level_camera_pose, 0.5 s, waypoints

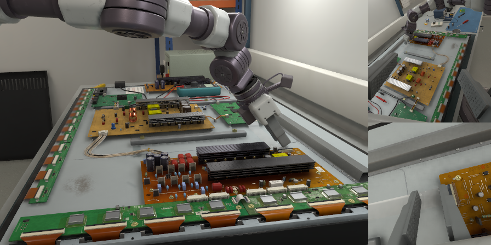R 225 292 761, 57 82 9, 16 0 -99, 30. L -395 -81 1126, 58 38 -72, -80 39 -45, 104. Camera 364, -1 30 95, 100 2 0
R556573440557582509516500401030 L401480532558538428420539455104

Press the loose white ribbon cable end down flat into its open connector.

R556572438556583497516485402030
